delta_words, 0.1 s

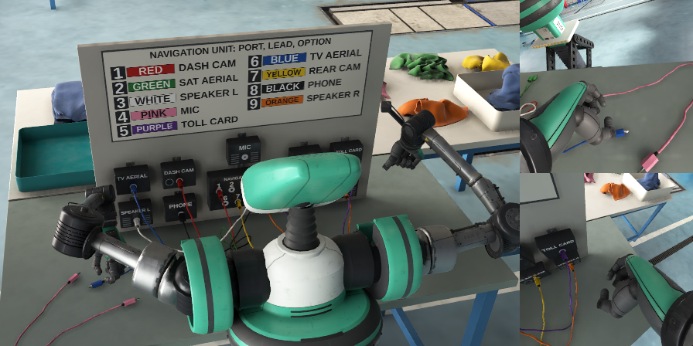R 389 1016 1503, -42 91 1, 56 25 79, 9, tips 18 30 106, 17 65 108, 7 43 74, -10 40 66, -22 39 59. L -377 1225 1256, -25 94 -25, -69 1 72, 12, tips 17 -28 107, 18 -66 108, 6 -43 74, -10 -40 66, -21 -39 60. Base. Camera 1272, 2 57 82, 100 -3 0

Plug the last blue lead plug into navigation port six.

R right 0 open 1t500500500i500500500m500501499r500500499l500500500 L left 1 down 23 away 9 tipaway 0 close 1t500500500i500501500m500500500l500500500 B500500500
